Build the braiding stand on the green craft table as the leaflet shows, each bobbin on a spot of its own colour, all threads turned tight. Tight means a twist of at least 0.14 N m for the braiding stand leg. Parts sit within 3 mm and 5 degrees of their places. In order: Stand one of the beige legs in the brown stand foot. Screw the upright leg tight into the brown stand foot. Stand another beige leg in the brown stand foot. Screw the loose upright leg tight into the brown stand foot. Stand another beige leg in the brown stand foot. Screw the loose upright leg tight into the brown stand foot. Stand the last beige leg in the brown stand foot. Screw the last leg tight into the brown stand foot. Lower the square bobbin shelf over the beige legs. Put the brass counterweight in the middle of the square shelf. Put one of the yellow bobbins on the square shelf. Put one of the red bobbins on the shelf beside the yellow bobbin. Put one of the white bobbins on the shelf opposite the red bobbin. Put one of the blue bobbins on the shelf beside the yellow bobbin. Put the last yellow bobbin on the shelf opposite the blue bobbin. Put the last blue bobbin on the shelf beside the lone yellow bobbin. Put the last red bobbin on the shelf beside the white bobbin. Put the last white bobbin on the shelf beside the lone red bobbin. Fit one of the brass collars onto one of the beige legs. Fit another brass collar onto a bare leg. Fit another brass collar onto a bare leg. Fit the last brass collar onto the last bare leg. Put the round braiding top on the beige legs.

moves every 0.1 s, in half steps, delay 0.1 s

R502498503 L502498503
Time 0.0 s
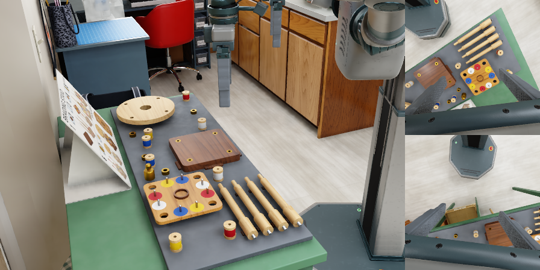C528 R556608610500600500492500400128e533555690 L509606495500600500492500400128e591539469

B502500505
B507502517
B514503533
B520505548
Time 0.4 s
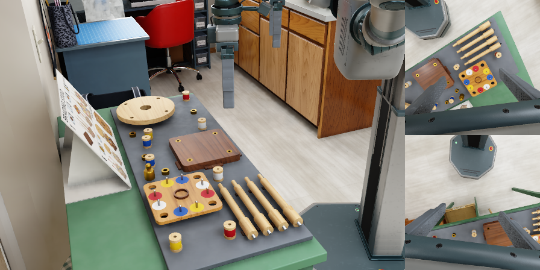C528 R555608607500600500495500400128e531555688 L512605491500600500495500400128e592539468

B525506560
R502500499 B527507567
B528508569
B527508566
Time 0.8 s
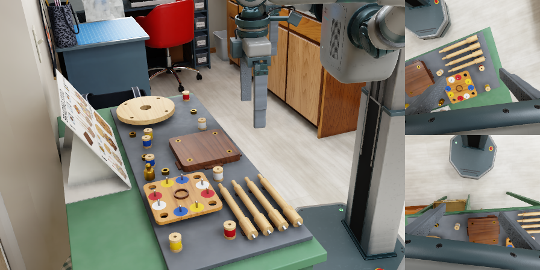C528 R546609588501600500513500401128e510555665 L525606465500600500514500401128e608539459

B524506559
L504496505 B518504549
B513503534
B507502517
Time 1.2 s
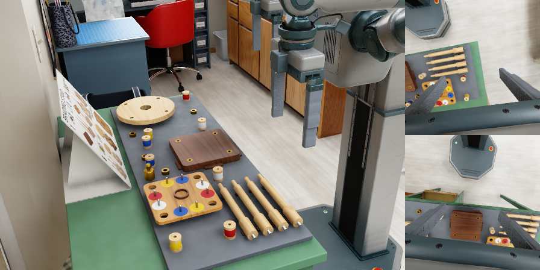C528 R543608569500600501530500404128e493555638 L542606445500600501530500405128e626539452

hold
hold
hold
hold
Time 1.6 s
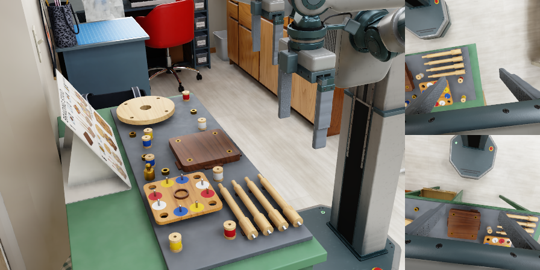C528 R543608568500600500531500405128e491555633 L544606444500600500531500405128e630539452

hold
hold
L501498502
L502500499497504502500
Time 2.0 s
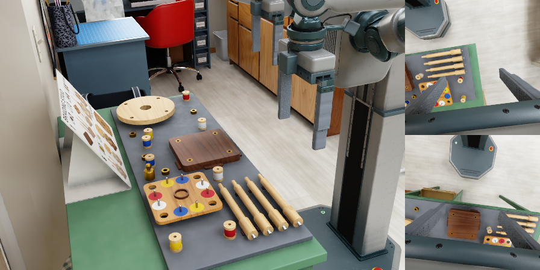C528 R543608568500600500531500405128e491555633 L544606444500600500531500405128e629539452

L501506494497506505500
L499512486493510508500e512510496
L498518478490514510500e516512495
L496524472487518513500e523514494
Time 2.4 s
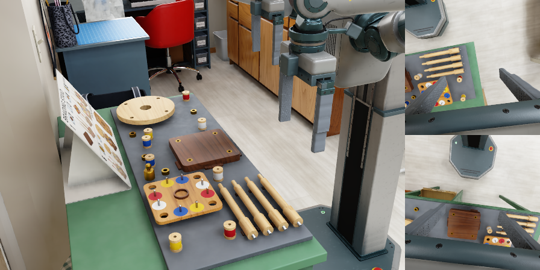C528 R543608568500600500531500405128e491555633 L544607442498600498528499404128e630540451

L495528468485524517500e529520492
L491532466482528519500e533526490
L487536464479534522500e537532489
L482540468477540523500e539536488
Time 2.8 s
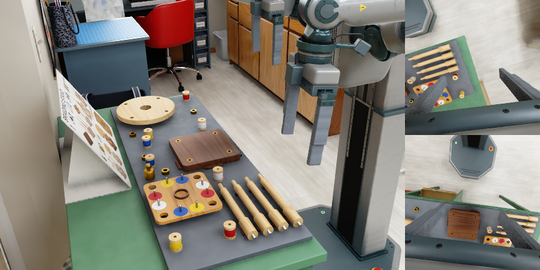C528 R543608568500600500531500405128e491555633 L543612437488599491516493401128e635543450

L475542471474546525500e541542488
L468542479471552528500e543550487
L461542490468558530500e544556485
L452540504465564533500e544564485
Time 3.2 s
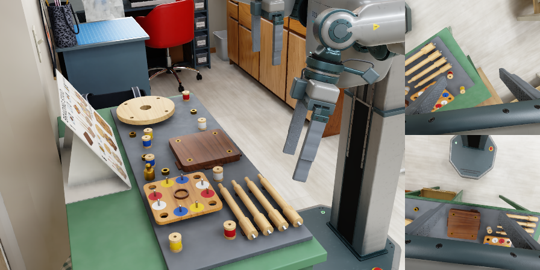C528 R543608568500600500531500405128e491555633 L538619432471594483492480402128e642549448

L443536525462570535500e542570485
L432526546460576539500e539576485
L424510565455578543500e534580486
L417488573453576547500e527580486
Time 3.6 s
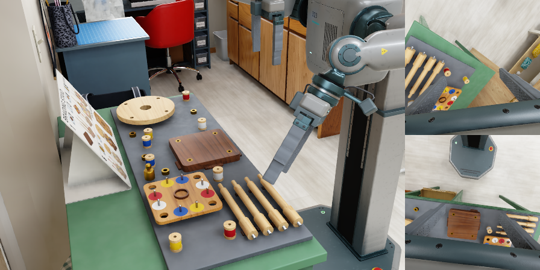C528 R543608568500600500531500405128e491555633 L531625434450584480467460415128e649559446

L417460573451570551500e524576489
L419430562452560556500e517562492
L424404549453550560500e516552495
L431384539454540561500e512544496
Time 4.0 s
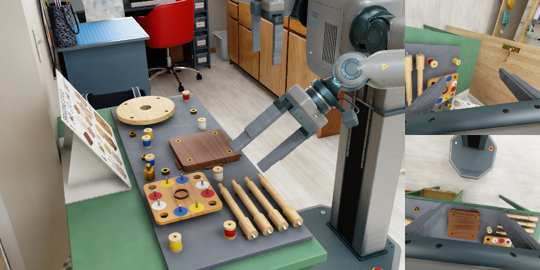C528 R543608568500600500531500405128e491555633 L516619445420559487454427449128e654570444

L442372536456536560500
L454368541456536557500
L467370552454538554500
L478378566451542551500
